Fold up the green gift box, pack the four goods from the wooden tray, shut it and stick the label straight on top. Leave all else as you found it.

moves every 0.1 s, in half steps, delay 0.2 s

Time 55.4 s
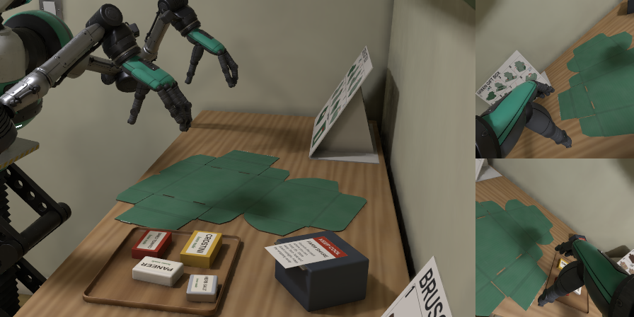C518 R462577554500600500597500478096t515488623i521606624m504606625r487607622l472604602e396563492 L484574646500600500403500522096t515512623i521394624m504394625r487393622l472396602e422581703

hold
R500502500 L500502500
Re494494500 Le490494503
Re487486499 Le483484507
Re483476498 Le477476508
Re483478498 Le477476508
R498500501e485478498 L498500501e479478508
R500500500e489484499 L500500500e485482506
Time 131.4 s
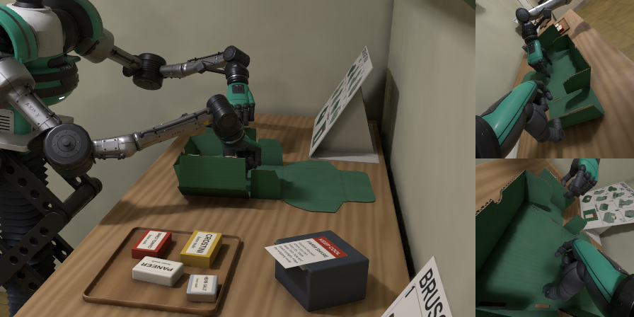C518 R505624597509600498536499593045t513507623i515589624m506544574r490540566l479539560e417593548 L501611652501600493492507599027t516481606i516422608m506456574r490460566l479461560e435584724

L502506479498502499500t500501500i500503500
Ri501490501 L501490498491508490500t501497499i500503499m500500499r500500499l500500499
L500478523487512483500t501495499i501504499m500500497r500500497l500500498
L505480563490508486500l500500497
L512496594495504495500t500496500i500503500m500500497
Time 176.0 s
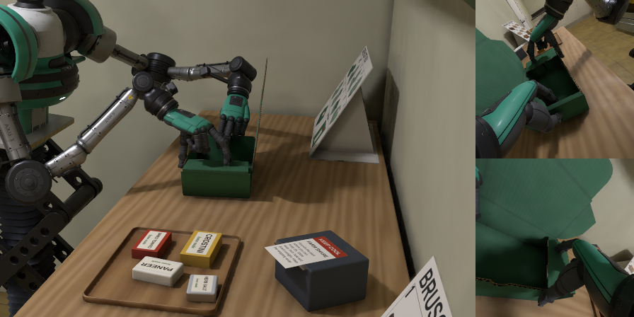C518 R484609587521597492592477468096t515488623i523606624m506606626r490540566l479539559e391614559 L493614637481598492501509600005t515466623i522446623m506446623r490457556l478458551e442582716

Rm502497501
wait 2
L501510496506500498500
Rm502498501 L500516494510500499500
L502522493513502501500
L502528493513502501500t501488497i499503499m500504498
L500528494511500501500t500496499i500501500m500501500
L500528494t499500500i500499501m500499501
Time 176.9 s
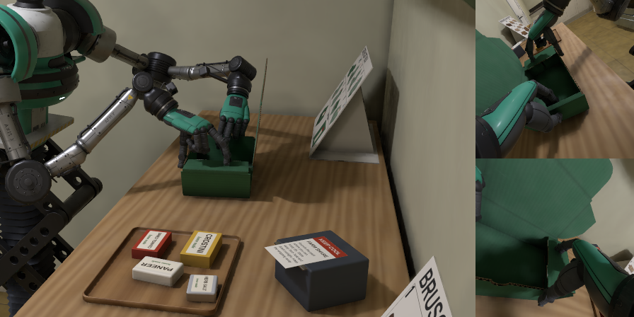C518 R484609587521597492592477468096t515488623i523606624m506606625r490540566l479539559e391614559 L493614637481598495501505600004t516466623i523447623m506447623r490457556l478458551e443581715

L501528496505500503500t500500499i500498500m500498500
L501528498t500499499i500497500m500497500
Rm501497501 L500528500t500498499i500496500m500497500
L500528500t500498499m500496500
Rm500496501 L501530502m500497500r500501502
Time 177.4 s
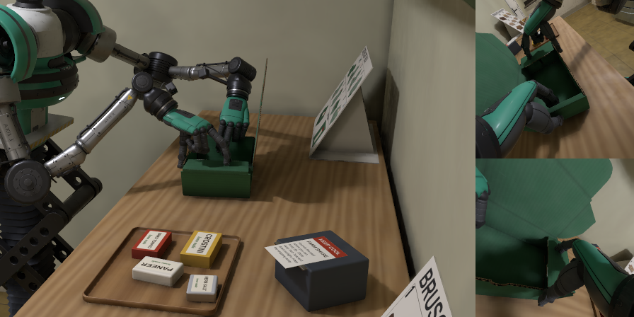C518 R484609587521597493592477468096t515488623i523606624m507607625r490540566l479539559e391614559 L493616636483598502502499600012t515472624i523446623m506445623r490457553l478458551e444581713

L501530502t500496499r500500504
Lt500494499
Lt500493499r499500506
Lt500492498m500501500
Lt500494499i501496501m500496502r499502515l501503508
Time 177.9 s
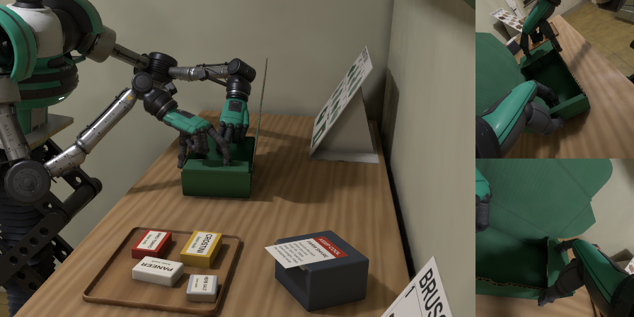C518 R484609587521597493592477468096t515488623i523606624m507607625r490540566l479539559e391614559 L493617635484599502502498600018t515475624i523442624m506441623r491457552l478458551e444581713

L502518506496500507500t500490498i500499500m500499501r499502512l501503507
L500510508494500508500t501485497i499502500m500502500r499501508l501501503
L502512508494498508500t501482496i499505499m500505498r500500503l501499498
Rm500495502 Lt502484496r500499500
Lt502486497m500502500r500500499l501499498
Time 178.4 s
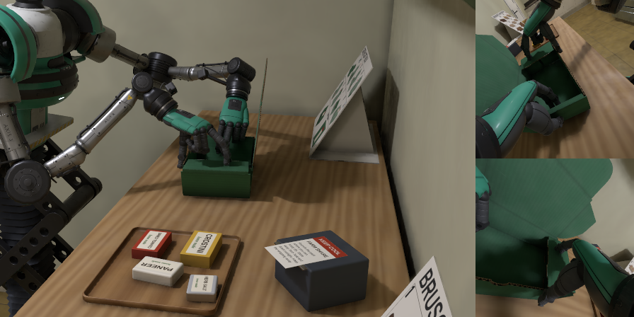C518 R484609587521597493592478468096t515488623i523606624m506607625r490540566l479539559e391614559 L493616635484599500502500600019t515474624i523440624m506439624r490459557l479461558e444581713

Lt501490498i500499500m500499501l500500498
Lt501492499i500498501m500497502l500500498
Lt501494499i501497501r500502501l500499498
Rt501500500 L502514506t501495499r500502503l500499500
Rm501496501 Lr500502504l500500501
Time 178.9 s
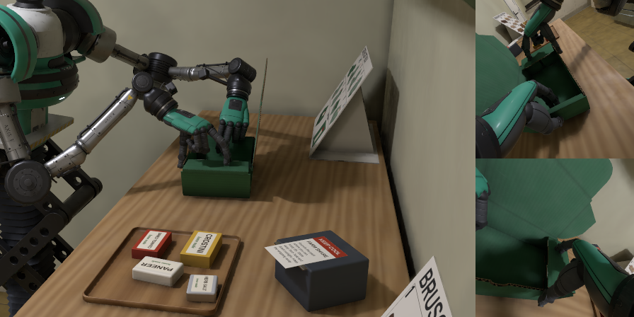C518 R484609587521597493592477468096t515487623i523606624m506606625r490540566l479539559e391614559 L493616635483598499503501600017t515473625i523442624m506440624r490456556l479460554e444581713

Rt501501500 Lt501496499r500502505l501501502
L502514506499498502500m500499500r500502505l501501503
Rt500502501 L502508506496500495500t501497500r500502506
L500502508495502483500i500499501r500502506l500500502
Rt500503501 L498496509490502478500l500500502
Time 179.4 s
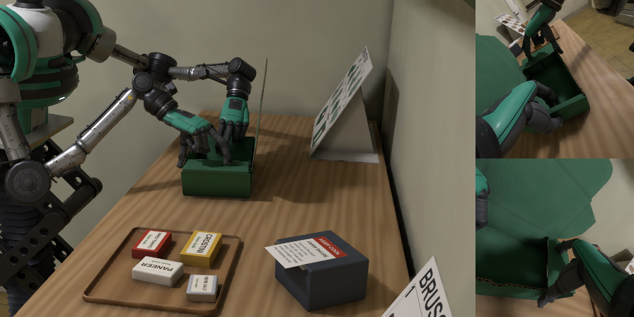C518 R484609587521597493592477468096t516486622i523606624m506606625r490540566l479539559e391614559 L493616636483599499502502600020t515474625i524440625m506438625r490457557l479460555e444581714

Rt500503501 L498494509487502477500t500497499i499502499m500501499r500501504
L499496504489500482500t500489497i499506498m500505498r500500501l501500500
L501500502494500487500t501481493i498511496m500510496r500500498l501500498
Rt501503501 Lt502481493
L501502498r500500497l500500498
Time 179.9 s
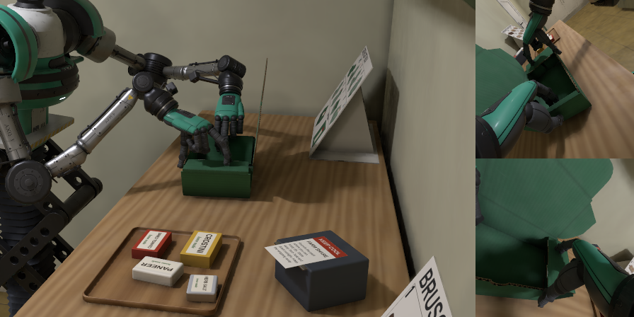C518 R484609587521597493592478468096t515487623i523606624m506606625r490540566l479539559e391614559 L493614637500600492504508600016t515469624i524439625m506438625r490459564l479460558e439583721

Lt502485495i499506498m499505498r500500497l500500498
Lt502483493i499507497m499506497l500499498
Rt501502500 Lt502481493i499508497r500499497l501499498
Lt503478492i498510497m500509497l500499498
Lr500499498l500499498
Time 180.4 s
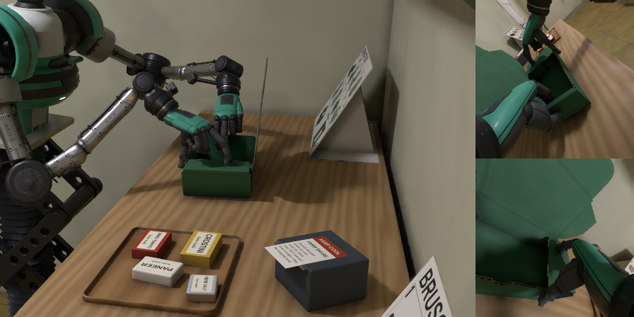C518 R484609587521597493592478468096t515488623i523606624m506607625r490540566l479539559e391614559 L493615637503600491504509600004t515464622i523445624m506444623r490459560l479460554e438583722

Rt501499500m502494502 Lt503478491i498511496r499499498l500499498
Rt501497499
Rt501495498 Lm499509495r500499499
Rm502493501 Lr500499499
Rt500501501
Rt500504502
hold
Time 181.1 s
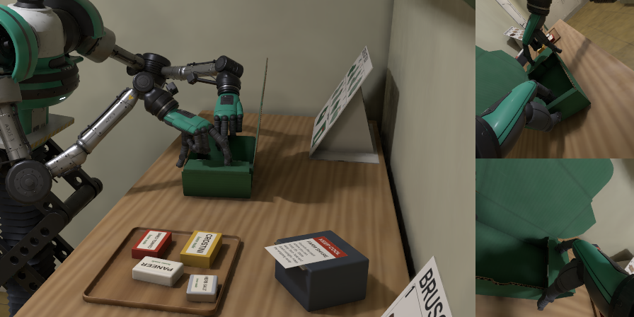C518 R484609587521597492592477468096t515483620i523606624m506607625r490540566l479539559e391614559 L493615637503600491504509599004t515464623i523445624m506445624r490457556l478458551e438583722

Rt500503502 Lt502479491i499510496m499508496
Rt500502501 L504506493507500509500t502480492i499509496m500507496
Rt500502501m502493502 L506512490511500518500t502482493i499508497m500507497
L507516488515500523500t502483493i498507497m500506497
L506522490513498525500t501486495i499505498m499504498
L506524492510498522500t500494498i500502499m500501499
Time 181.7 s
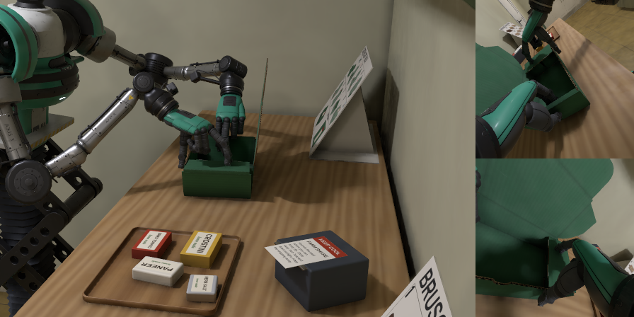C518 R484609587521597492592478468096t515488623i523606624m506607625r490540566l479539559e391614559 L494615637496600495504505600004t516464623i524446624m506445623r490457556l478458551e440582719

L505526495507498519500t500499500i501498501m500498501
Rm501491502 L505528495506500513500t500499500i500497501m500497501
Rm501490502 L503528497t500499499i500496500m500496501
L502528499t500498499i500496500m500496500
Rm500490502 L502530501t500498499i500496500m500496500r500501502
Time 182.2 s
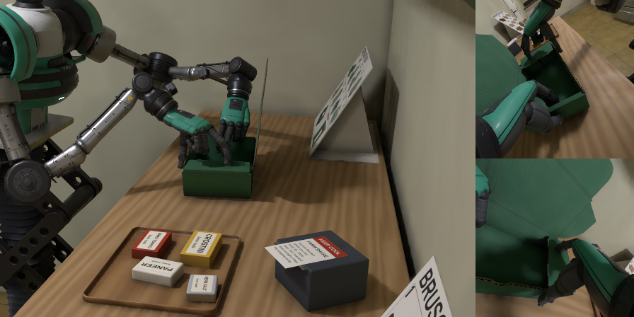C518 R484609587521597493592478468096t515488623i523606624m507608625r490540566l479539559e391614559 L494616636484599501503499600010t515470624i524445625m506444623r490457553l478458551e444581713

L502530501
Rm500489502 L501532502t500495498r500500504
Rt499500500 L501530504500498508500r499500505
Rm499489502 Lt500492498
Lt500491498r499500506
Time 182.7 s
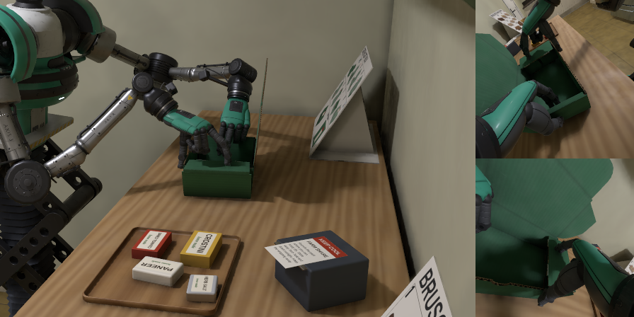C518 R484609587521597493592478468096t515488623i523606624m507608625r490540566l479539559e391614559 L494617635484599502503499600020t515474624i524440624m506439623r490457552l478458551e445581712

Rm499488502 Lt500496500i500498501m500497502r499502515l501503509
L502520508498498509500t500493499i500501500m500499501r500502513l501503508
L501512510494498508500t501487497i499504499m500503499r500501509l501501504
Rm500487502 L501514510t501484496i499506498m500506498r500500504l501499498
Lt500497501i500495501m500497501r500501508l500500502
Rt501500500 Lm500495502r500502509l500500502
Lr500502511
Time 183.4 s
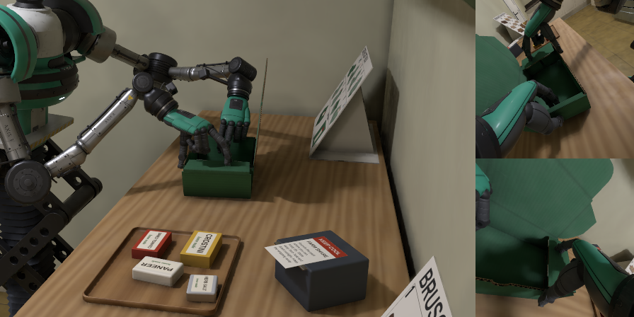C518 R484609587521597493592477468096t515487623i523606624m506607625r490540566l479539559e391614559 L494616635484599499503501600015t515472624i523443624m506441623r490458557l479460557e444581713

Rt501501500 Lt500496499r499501510l500500501
Rt500502501 L499518504499500502500t500495499r499501511
L500510506496500495500r499500512
Rm500487501 L498504507494500487500t500495499r500501511
Rt501503501 L497500505490500486500r500499509
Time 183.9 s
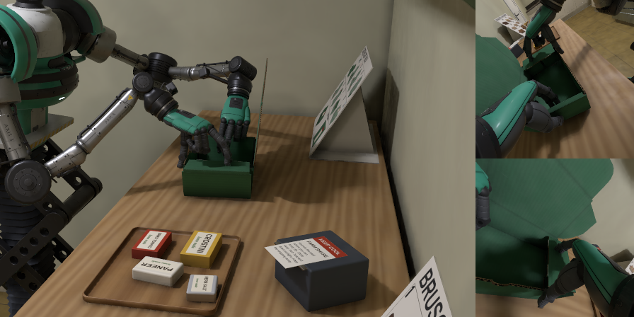C518 R484609587521597493592478468096t515486622i523606624m506607625r490540566l479539559e391614559 L494615635484599498503502600021t515472625i523436625m506436625r490460561l478461559e444581713

L495500504490502488500t500498500i500505500m500505500r500499501
L496504501t501494498i500503499m500503499r500499497
Rm500488502 Lt502484495i499508498m500507497l501500498
L499504498502500501500t503474490i499510496m500510495r500500497
Lt503475490r500500497l501499497
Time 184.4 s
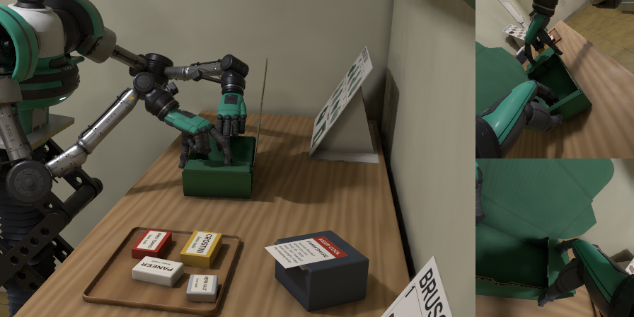C518 R485609587521597493592477468096t515488623i523606624m506606625r490540566l479539559e391614559 L494614636497600492504508600016t515469625i523438626m506437626r490460569l478461560e440583719

Lt503476490i499507497r500500497
L500500494t503476490i499507498m499507498r500500497l501500498
Rt501501500 Lm499507497r500500497l500500498
Li499508497r500500497l500500498
Rm501489503 Lr500500497l500500498
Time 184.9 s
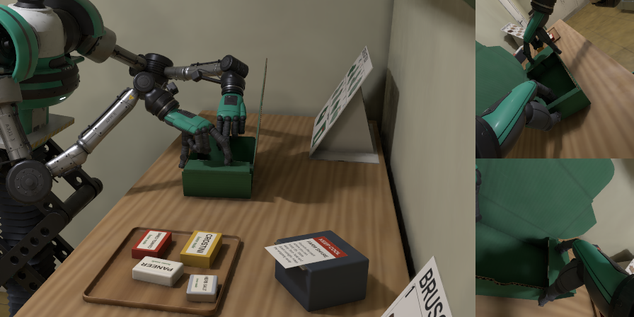C518 R485609587521597493592478468096t515488623i523606624m506606625r490540566l479539559e391614559 L494615637496600493504507600004t515462623i523443624m506443623r490460563l479460556e440583719

Rt501500500 Lt503476489r500500497l500499498
Rt501498499 Li498507497l500499498
Rt501496498m501489502 Lr500499497l500499498
Rt500495498
Rt500499500
Rt500502502
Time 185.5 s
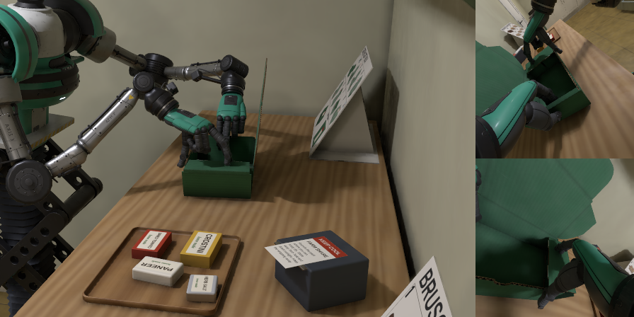C518 R484609587521597492592477468096t515484621i523606624m506606626r490540566l479539559e391614559 L494614637496600493504507600004t515462623i523444624m506443623r490460558l478459552e440582719

Rt500504502m501490501 Lt503479491i499506498m500506498r500499499l500499499
Rt500503502 L502506493502500508500t502484494i500503499m500503499
L504512491506500515500t502488496i500502500m500501500r500499499
L503518489512500520500t501491497i500501500m499500500r499499499
L503524489512500520500t501492498i500499500m500499501r499498499
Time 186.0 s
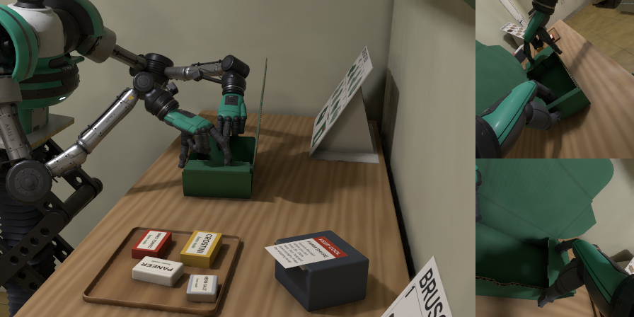C518 R484609587521597492592477468096t515487623i523606624m506606625r490540566l479539559e391614559 L494615637493600494504506600004t515462623i523443624m506443623r490458556l478458551e440582718

L503528489511498516500t500493498
Rm501490501 L502532491508498512500t501493498m501499500
L501534496t501492498
L501536498t501492498r500500503l501501501
L501538498i500499500
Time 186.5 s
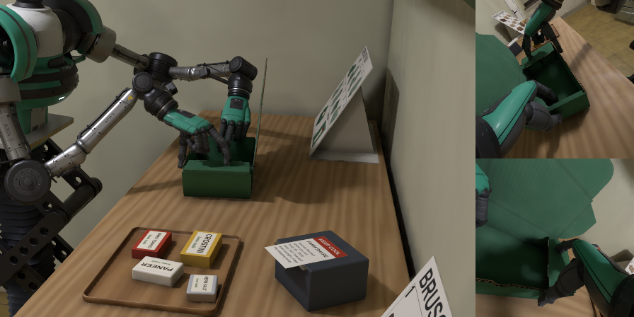C518 R484609587521597493592477468096t515487623i523606624m507607625r490540566l479539559e391614559 L494616636483599501503500600011t515468624i523442624m506442624r490457553l478458550e444581712

L499538498m500499500r500501504l501501502
Rm500489502 L500536500502500508500
Rt500501500 Lt500489497r500501505
hold
Ll501500501
